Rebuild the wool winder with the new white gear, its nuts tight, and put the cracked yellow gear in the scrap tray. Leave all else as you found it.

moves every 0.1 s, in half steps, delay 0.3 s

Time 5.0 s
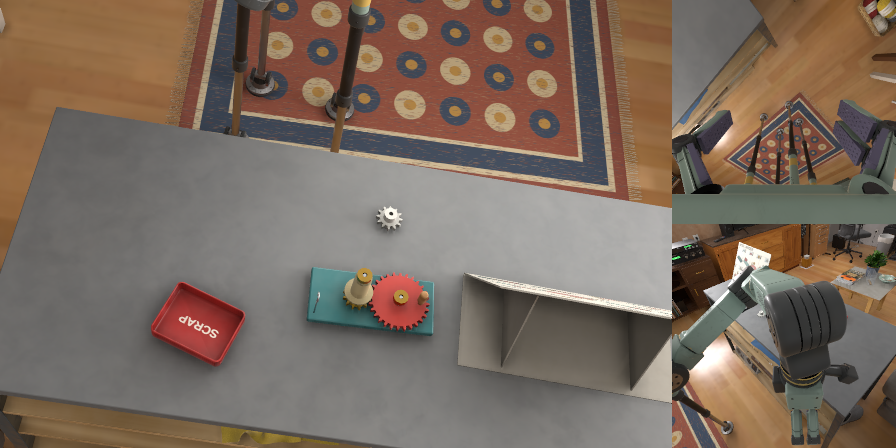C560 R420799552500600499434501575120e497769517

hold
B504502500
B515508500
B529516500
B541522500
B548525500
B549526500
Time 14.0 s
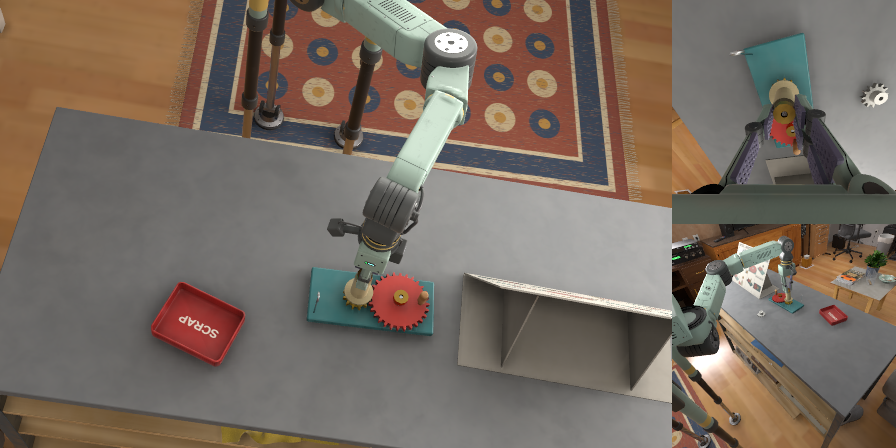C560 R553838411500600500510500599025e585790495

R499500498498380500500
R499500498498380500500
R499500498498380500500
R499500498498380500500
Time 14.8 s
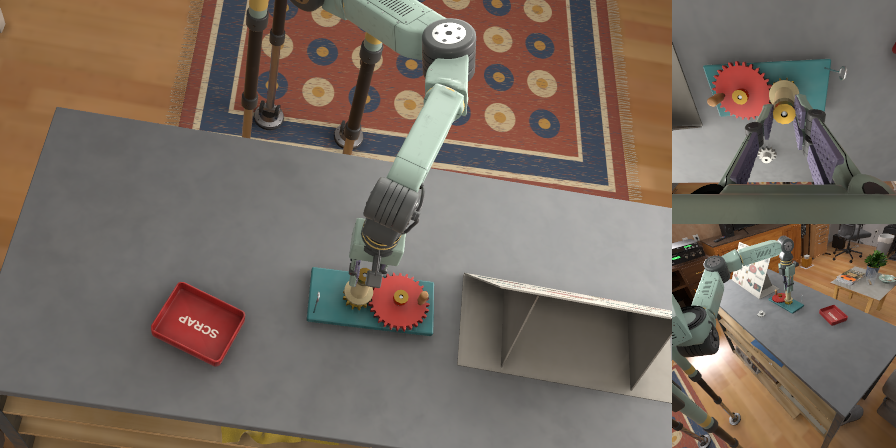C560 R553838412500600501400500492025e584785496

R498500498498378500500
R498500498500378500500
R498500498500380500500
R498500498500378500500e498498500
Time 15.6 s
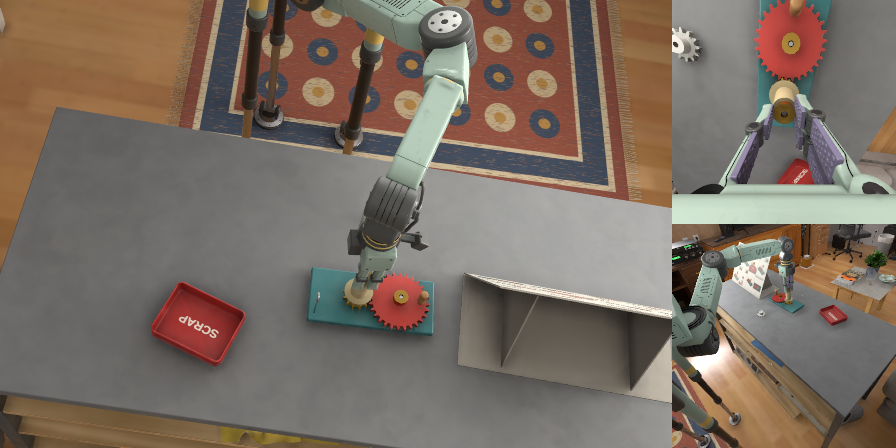C560 R553838412500600500524500403025e582779497

R500500498500472500500
hold
hold
R500500498500502500510
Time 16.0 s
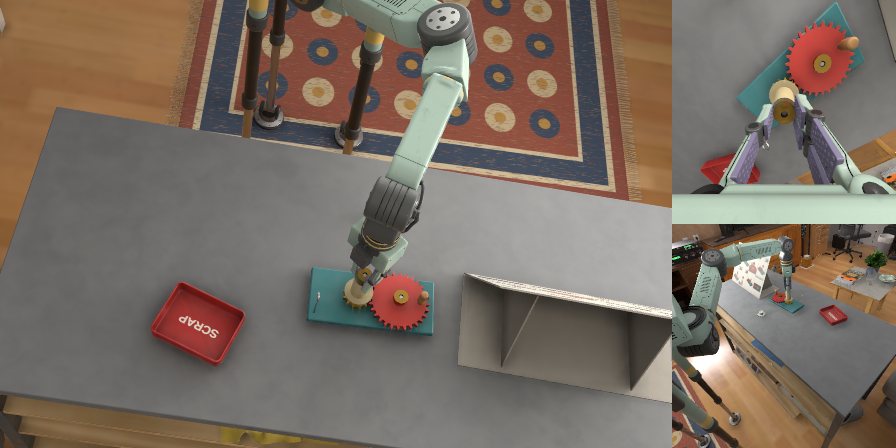C560 R553838412500600500572500430025e581777497

R500500498500502500509
hold
hold
R500500500500508500500
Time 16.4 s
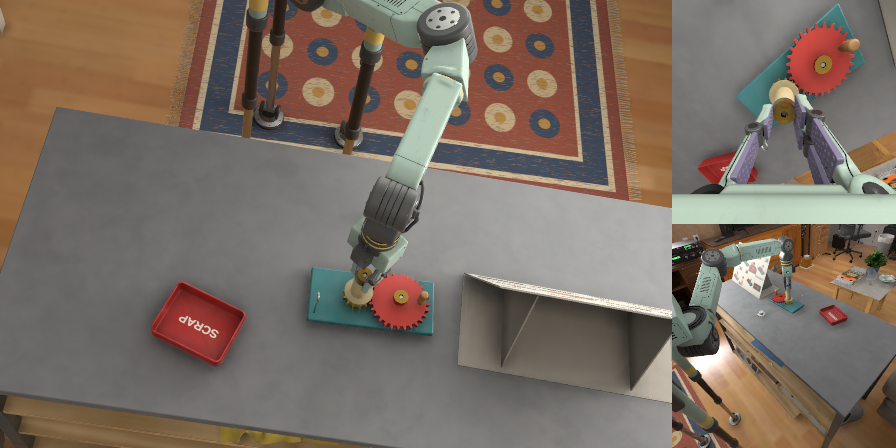C560 R553838411500600500572500430030e581777497

R500500500500550500500
R500500500500594500500
R500500500500618500500
R500500500500622500500
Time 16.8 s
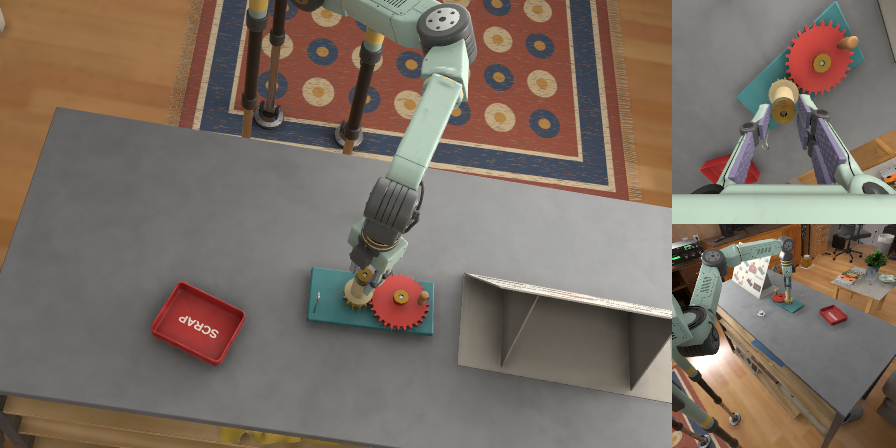C560 R553838411500600500561500421035e581778497

R500500500500626500500
R500500500500624500500
R500500500500624500500
R500500500498626500500
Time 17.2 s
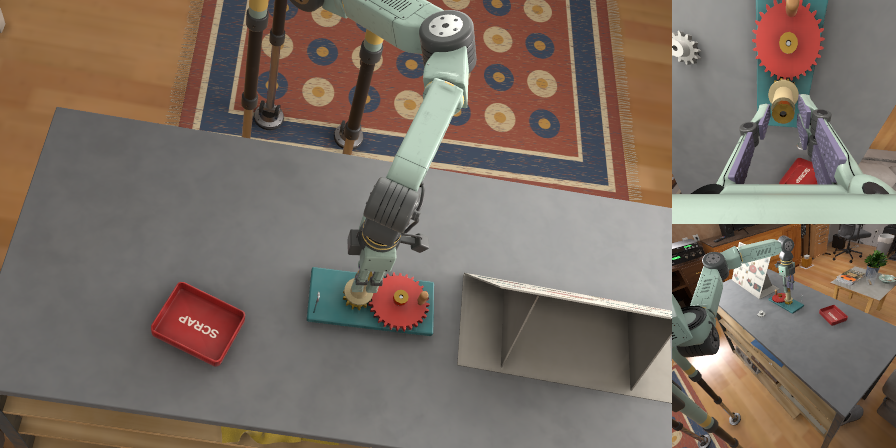C560 R553838411500600500479500402035e583782496

R500500500498626500500
R502502500500622498500
R500500500500626498500
R500500500500622500500
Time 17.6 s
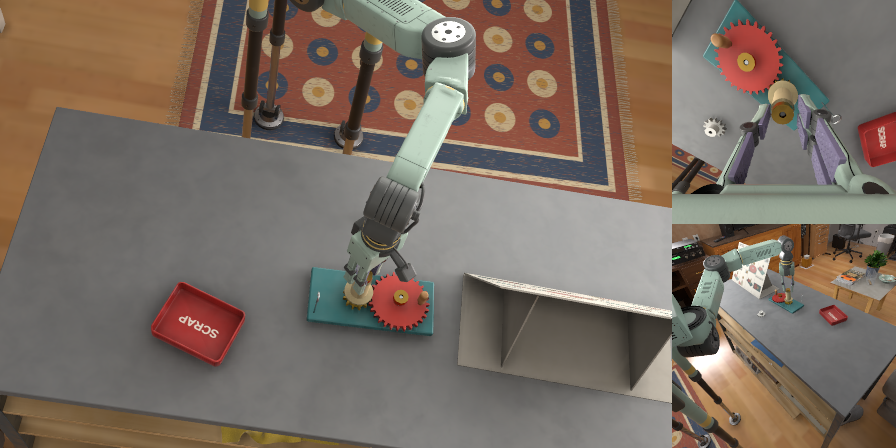C560 R553838411500600500410499456035e584785496

R500500500500622500500
R500500500500626500500
R498500500500626500500
R500500500500622500500
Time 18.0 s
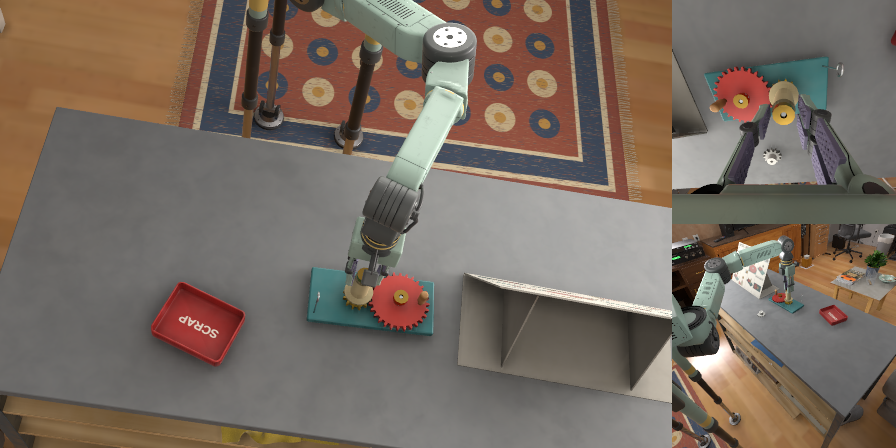C560 R553838411500600500409500542035e585788495

R500500500500624500500
R500500500500624500500
R500502500500624498500
R500502500500624498500
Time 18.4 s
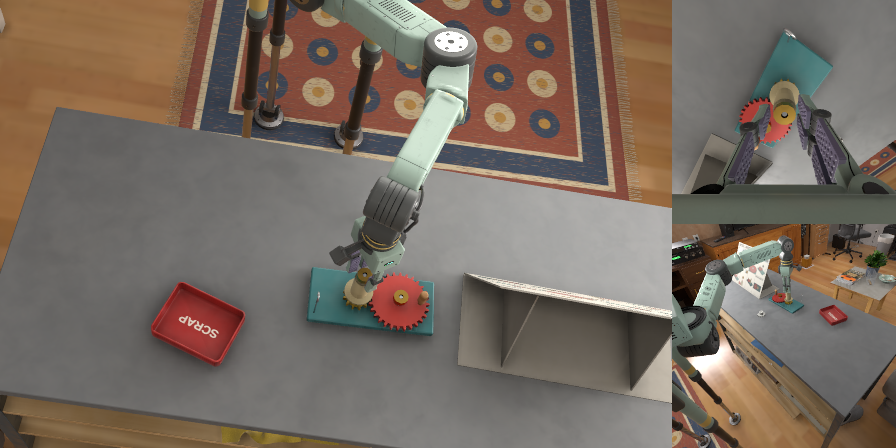C560 R553838411500600500478500597035e585791495

R500500500500624500500
R500498500500616500482
R500500500500576500500
R498500500500530500500
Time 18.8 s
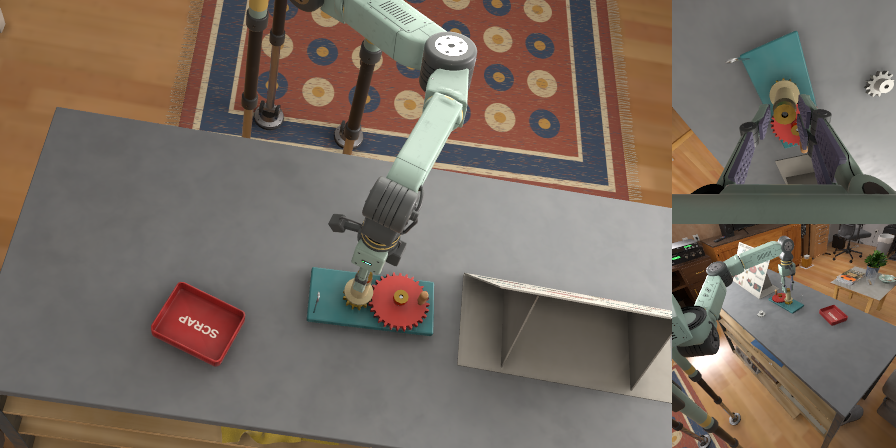C560 R553838411500600500561500579035e585793494

hold
hold
hold
R500500500
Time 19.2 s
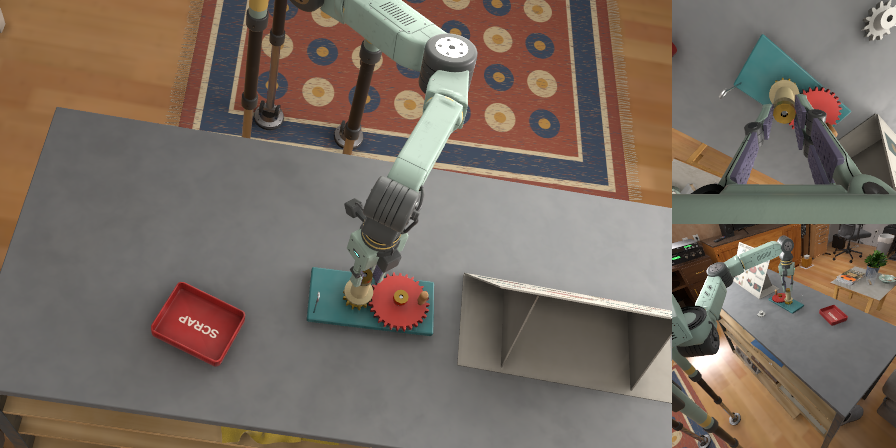C560 R553838411500600500584500554026e585793494

hold
R500500500500490500500
R500500500500450500500
R498500500500406500500
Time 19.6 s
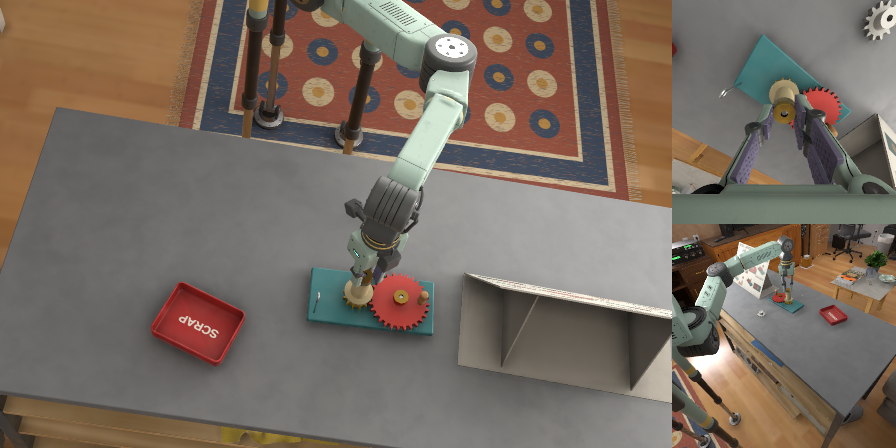C560 R553838411500600500584500554026e585793494

R498500500500380500500
R498500500500376500500
R498500500500376500500
R498500500500378500500
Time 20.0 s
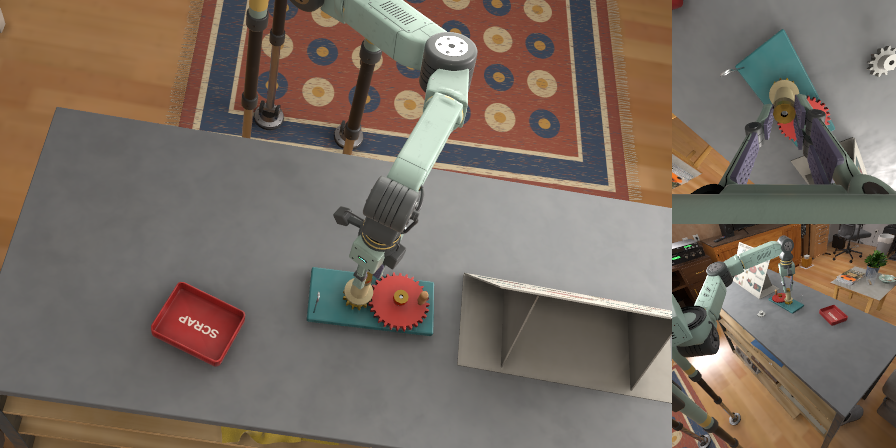C560 R553838411500600500542500591026e585792494

R498500500500374502500
R499500498500374502500
R499500498500376500500
R499500498498374500500
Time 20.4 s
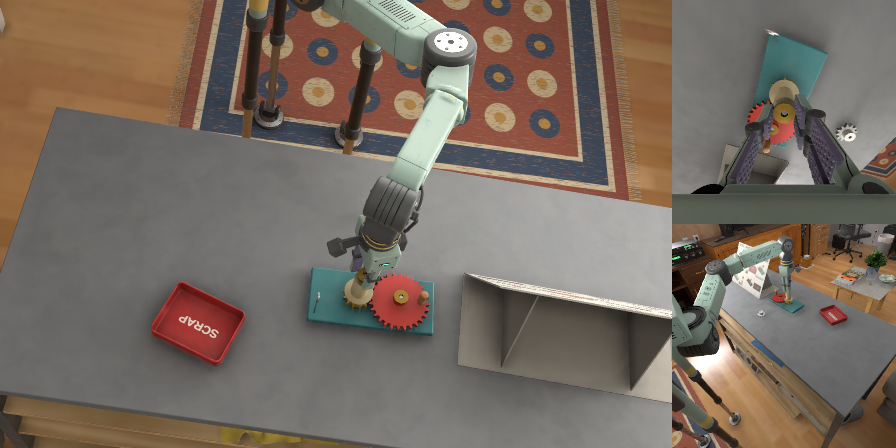C560 R553838412500600500455500589026e585790495

R498500498498376500500
R498500498498374500500
R498500498498378500500e500494502
R498500498498374500500
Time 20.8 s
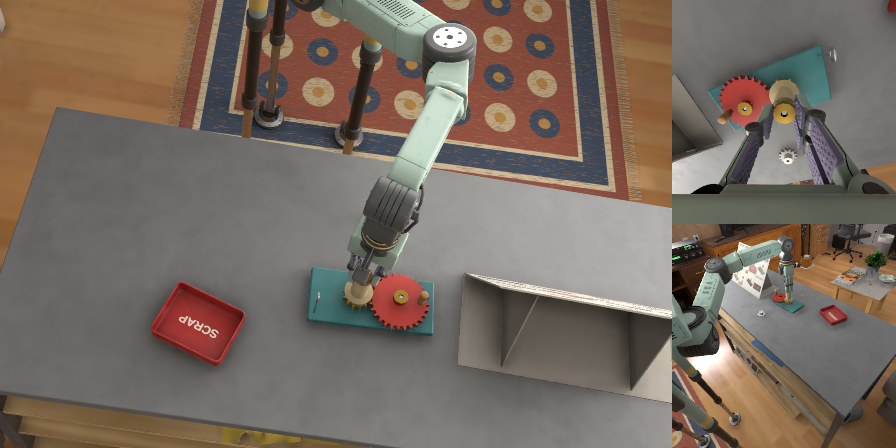C560 R553838412500600500402500520026e584787495

R499500496498376500500
R499500496498374500500
R499500496498378500500
R499500496498376500500
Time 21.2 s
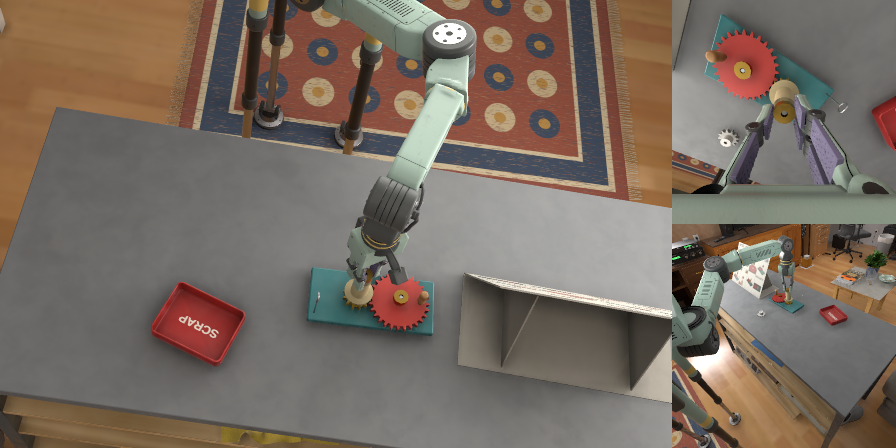C560 R553838412500600500423500436026e584785496

R501500496498374500500
R501500496500376500500
R500500498500374500500
R500500498498384500500
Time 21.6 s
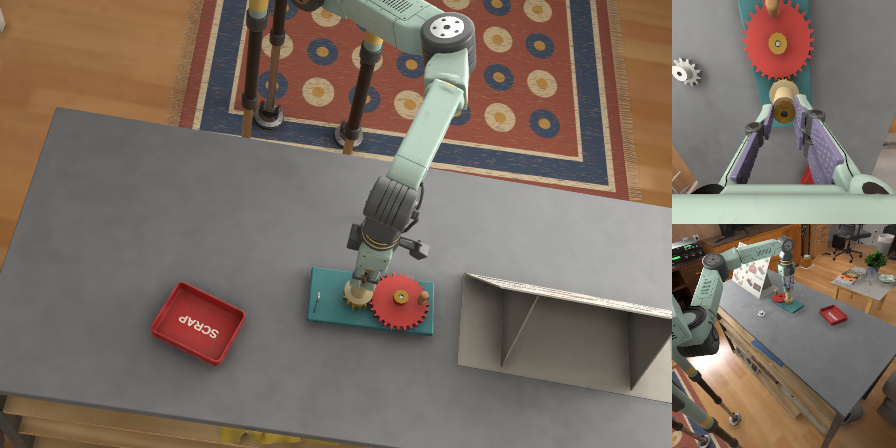C560 R553838412500600500501500400026e583781497

R500500498500424500500
R500500498500468500500
hold
hold
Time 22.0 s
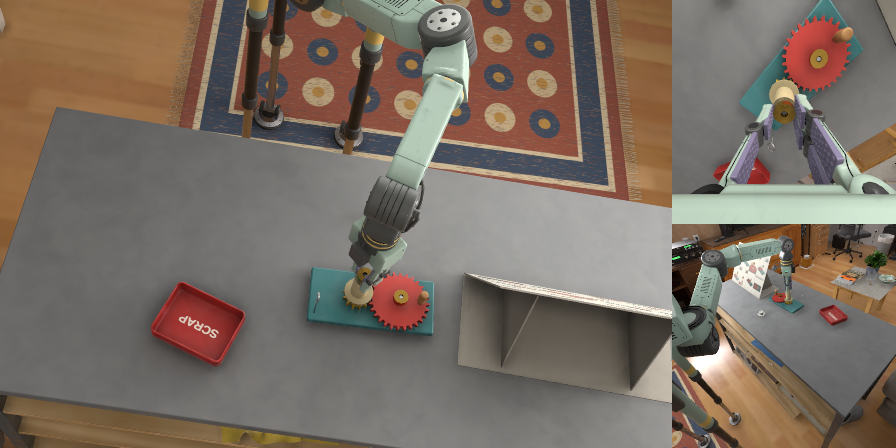C560 R553837411499600500570500428026e581778497

R500500498500502500510
R500500498500502500509
hold
hold
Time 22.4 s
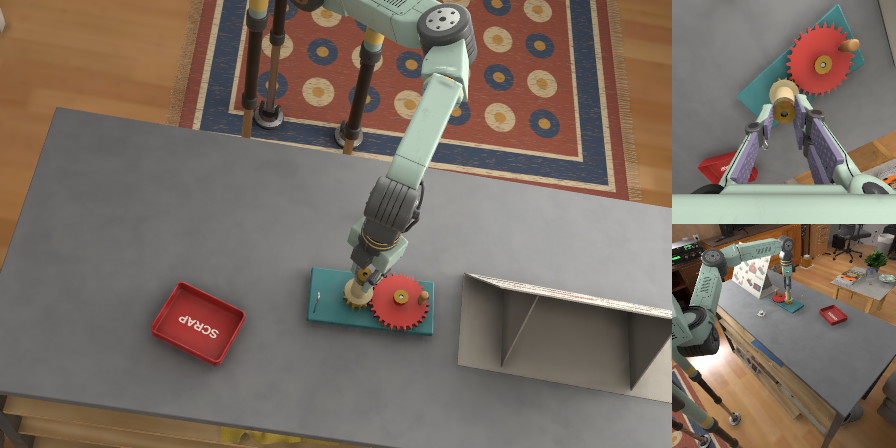C560 R553837411500600500572501430026e581778497

R502500500498508500500
R500500500498550500500
R500500500500596500500
R500500500500620498500
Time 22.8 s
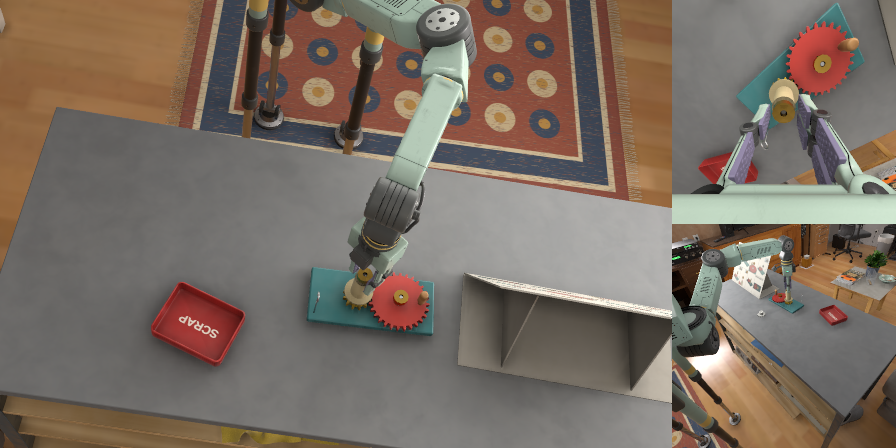C560 R553837411500600500570500429035e581778497

R500502500500624498500
R500500500500626500500
R500500500500622500500
R500500500500624500500
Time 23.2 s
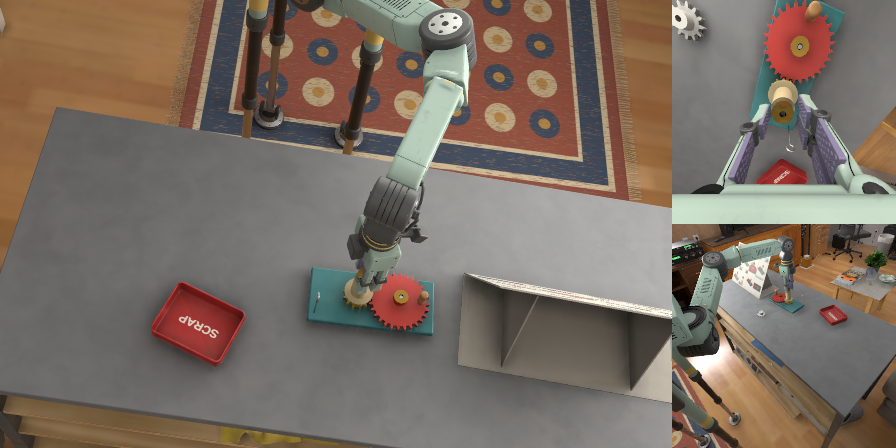C560 R553838411500600500500500400035e583781497

R500500500500626500500
R500500500500624498500
R500500500500624498500
R500500500500624500500
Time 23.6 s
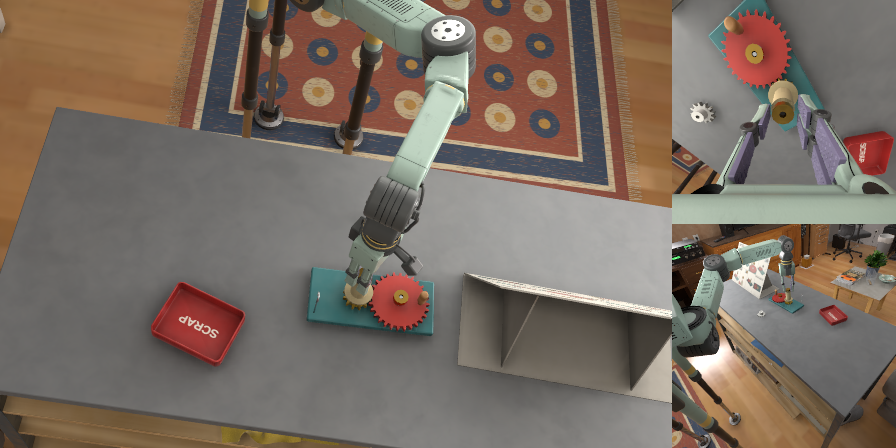C560 R553837411500600500422500437035e584785496

R500502500500624500500
R500500500500626500500
R500500500500626500500
R500500500500626500500
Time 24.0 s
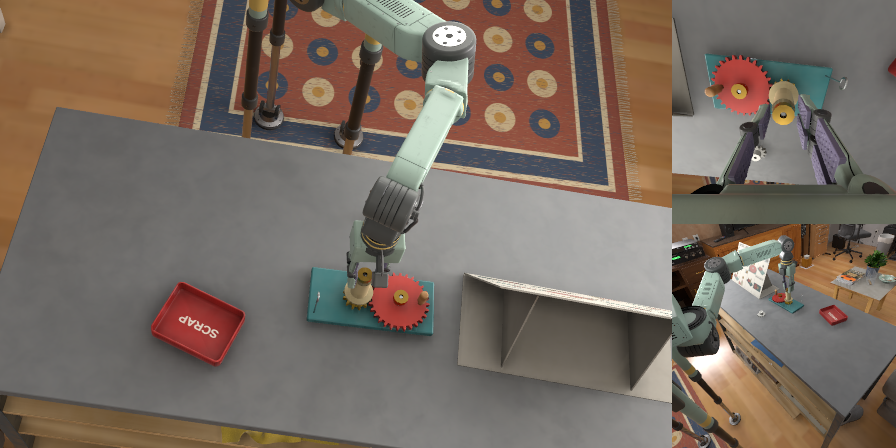C560 R553838411500600500402500521035e584788495

R500502500500624500500
R500500500500622500500
R500500500500626500500
R500500500500626498500
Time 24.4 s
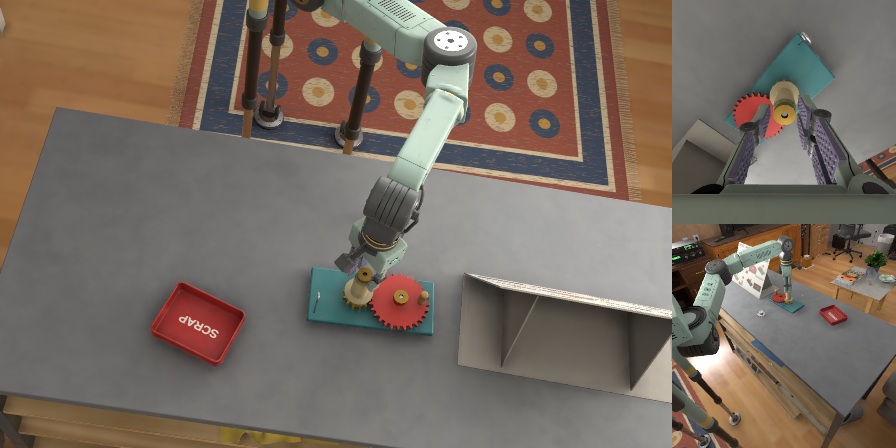C560 R553838411500600500456500590035e585790495

R500500500500624498500
R500500500500626500500
R500500500500618500482
R500500500500574500500
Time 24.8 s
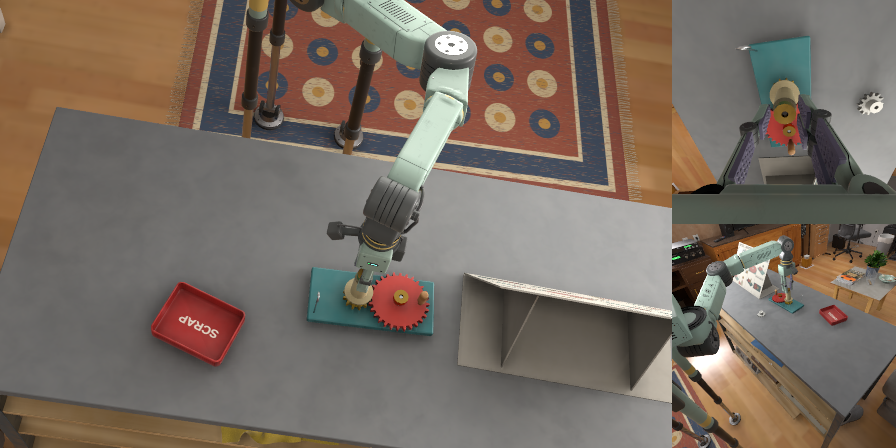C560 R553838411500600500542500591035e585792494

R498500500500530500500
hold
hold
hold
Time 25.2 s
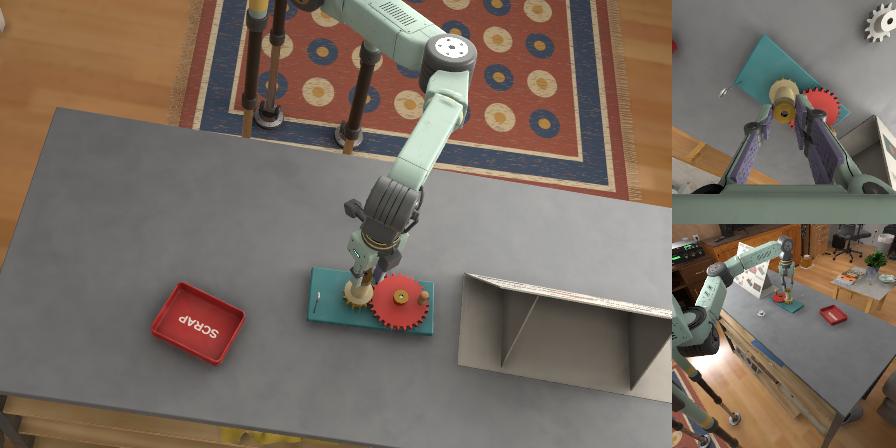C560 R553837411500600500584500554026e585793494

hold
hold
R498500500500492500500
R498500500500450500500
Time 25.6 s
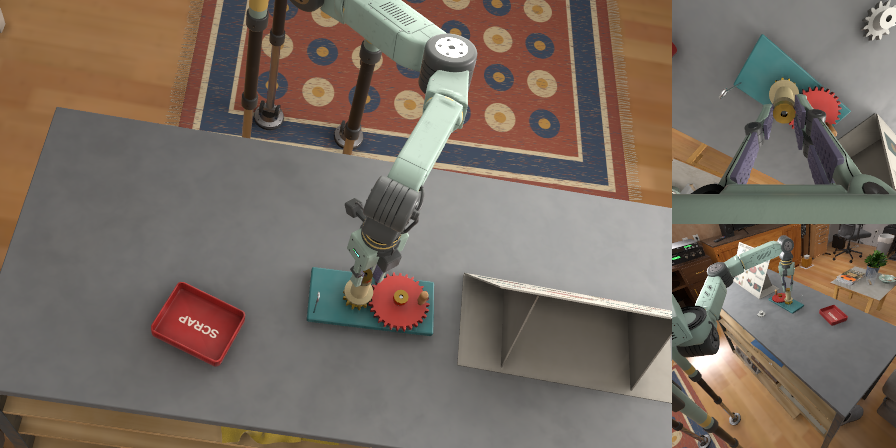C560 R553837411500600500584500554026e585793494

R498500500500404500500
R498500500500380500500
R498500500500376500500
R498500500500374500500
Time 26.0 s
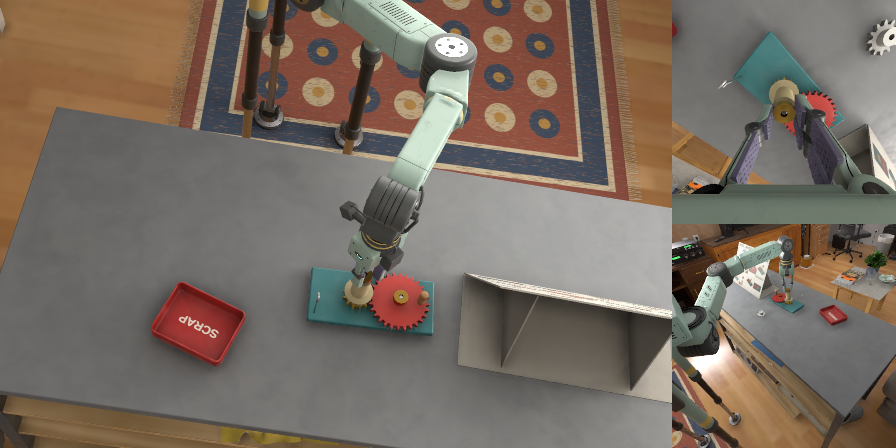C560 R553837411500600500561500579026e585792494

R498500500500376500500
R499500498500374502500
R499500498500372502500
R499500498498372500500
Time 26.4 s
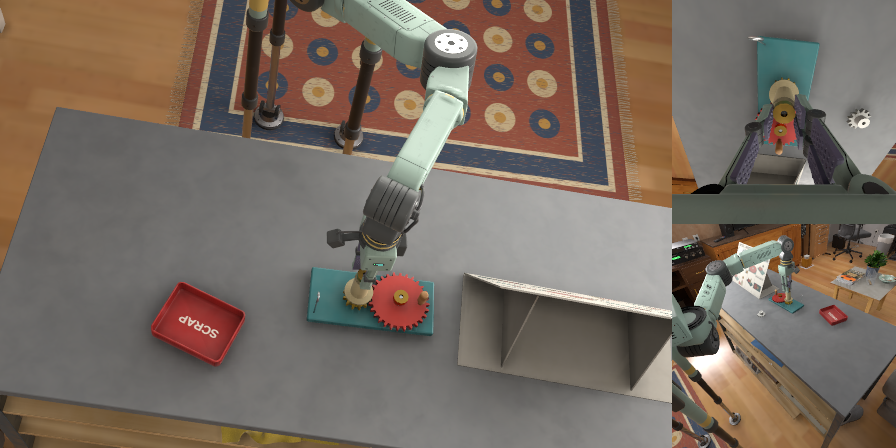C560 R553837412500600500478500597026e585790495

R498500498498374500500
R498500498498374500500
R498500498498374500500e498496498
R499500496498376500500
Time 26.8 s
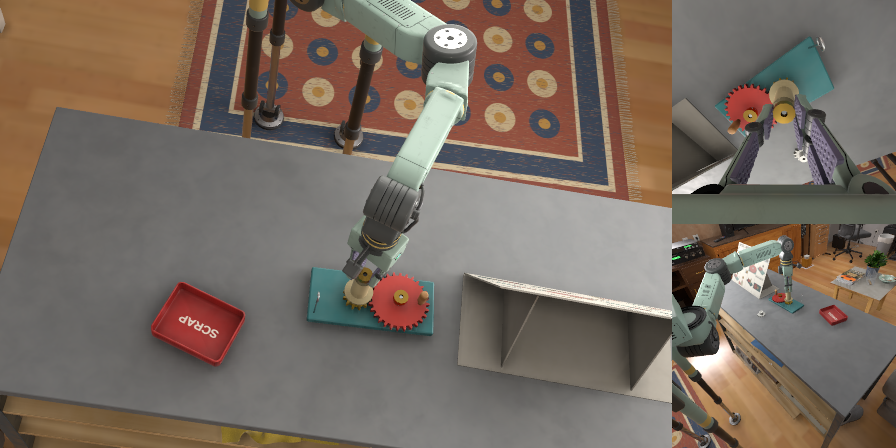C560 R553837412500600500410500543026e584788495

R499500496498374500500
R499500496498376500500
R499500496498374500500
R501500496498374500500
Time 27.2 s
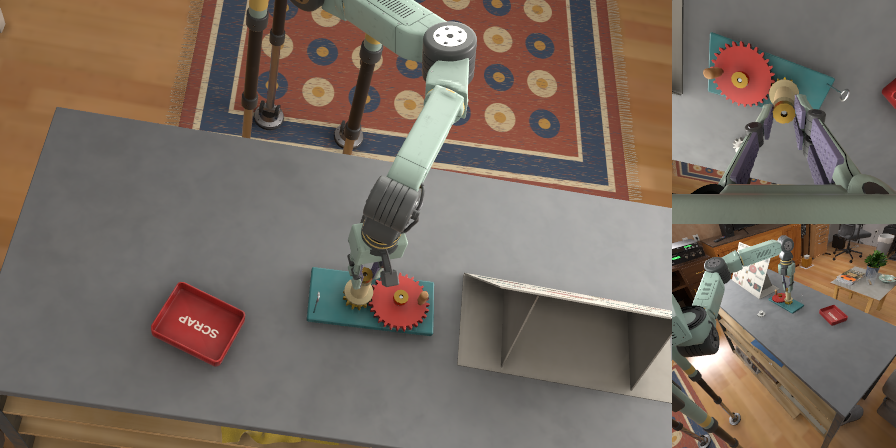C560 R553837412500600500410500456026e584786496

R501500496498374500500
R500500498500374500500
R500500498500374500500
R500500498500374500500
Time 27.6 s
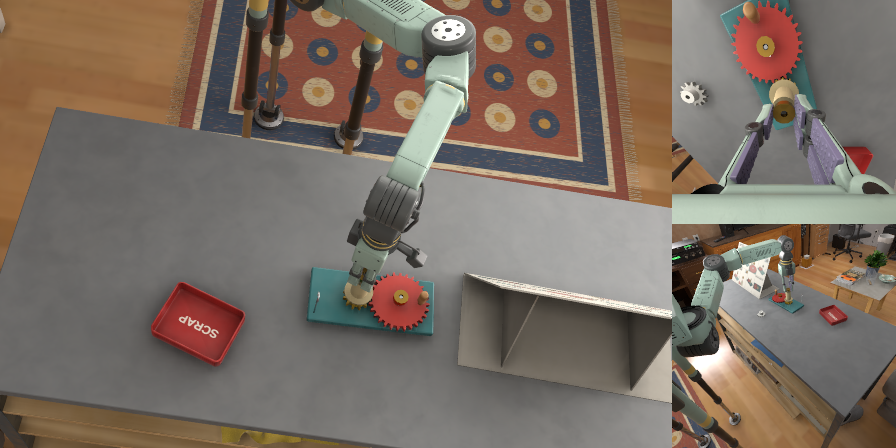C560 R553837412500600500478500402026e583783496

R500500498500382500500
R500500498500426498500
hold
R500500498500496500500
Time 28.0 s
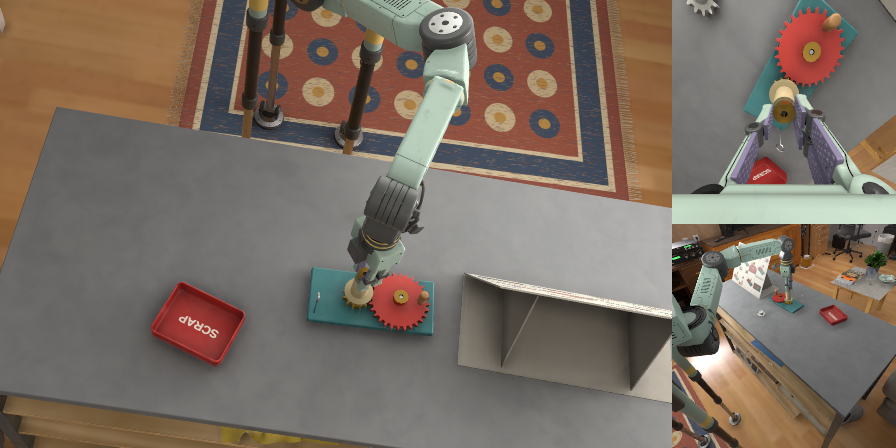C560 R553837411500600500562500422026e582779497

hold
R500500498498500500510
R500500500498500500509
hold
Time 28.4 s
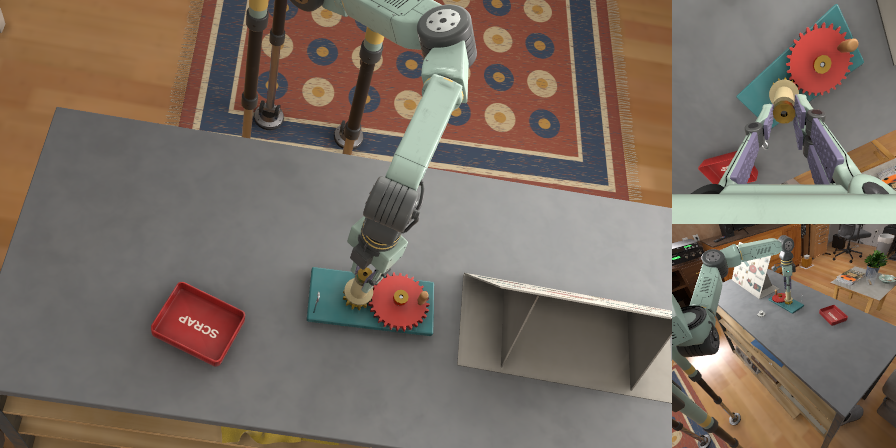C560 R553837411500600500572500430026e581778497

hold
R500500500500510500500
R500500500502550500500
R500500500502596500500
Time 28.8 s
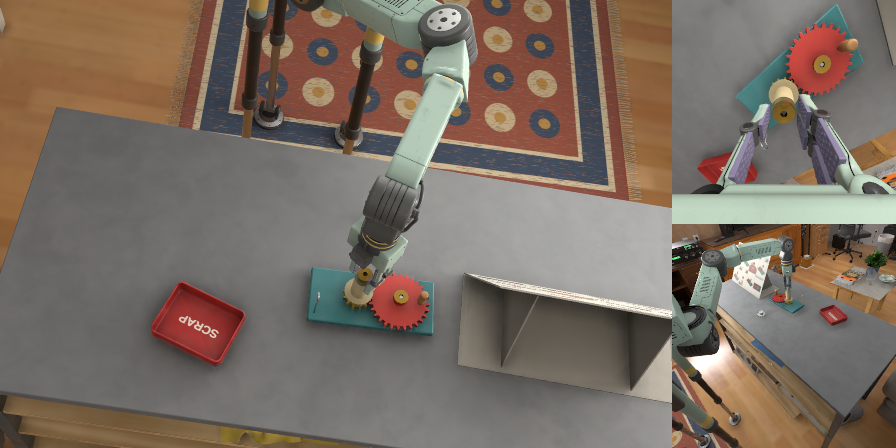C560 R553837411500600500572500430035e582778497

R500500500500620500500
R500502500500624500500
R500500500500624500500
R500500500500626500500
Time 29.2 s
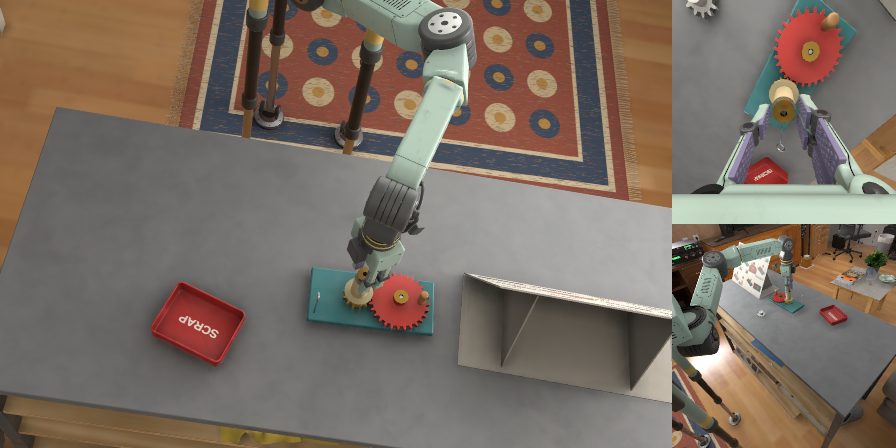C560 R553837411500600500523500403035e583781497

R502500500500624500500
R500500500500622500500
R500502500500626500500
R500500498498624500500
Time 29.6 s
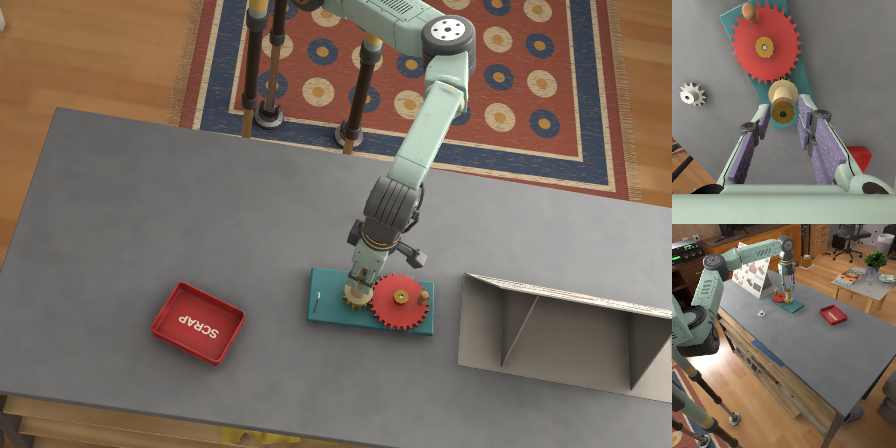C560 R553837411500600500439500421035e584784496

R500500500500624500500
R500500500500624500500
R500500500500626500500
R500500500500626500500
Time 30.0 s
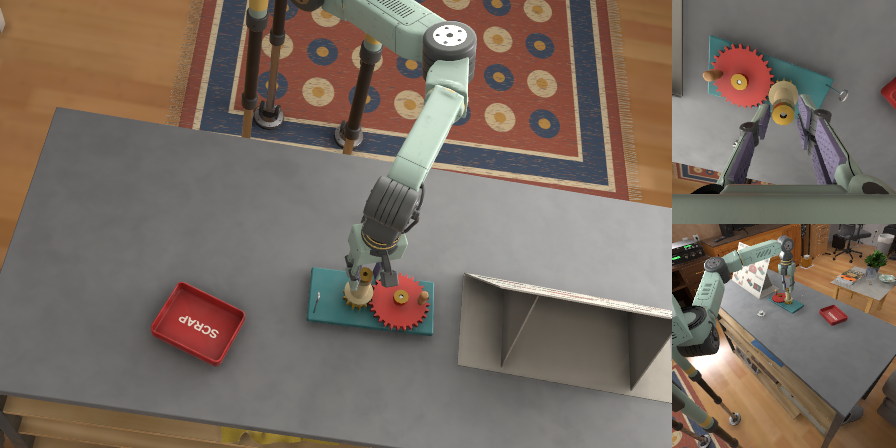C560 R553837411500600500400500499035e584787495

R500500500500624498500
R500502500500626500500
R498500500500626500500
R500500500500622500500
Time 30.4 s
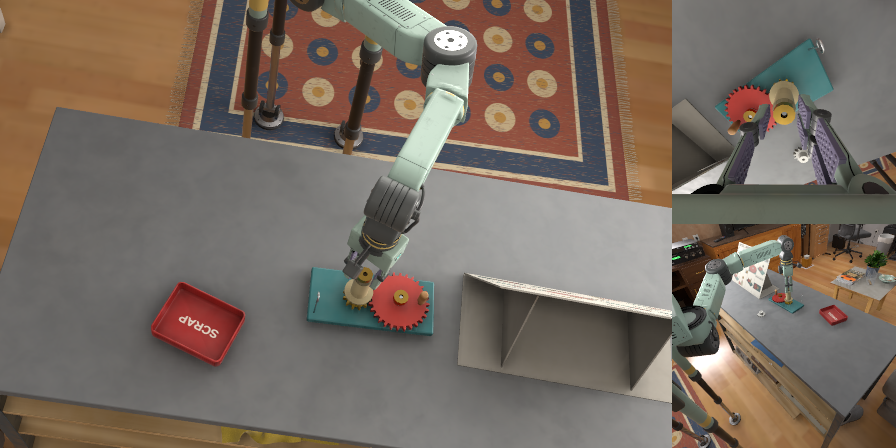C560 R553837411500600500437500578035e585790495

R500500500500624500500
R500500500500626500500
R500500500500624500500
R500500500500614500482
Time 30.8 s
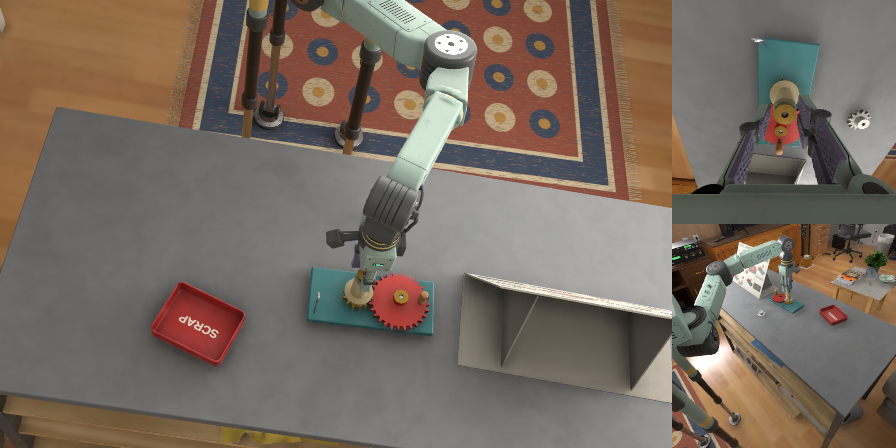C560 R553837411500600500522500598035e585792494

R500500500500574500500
R500500500500528500500
hold
hold
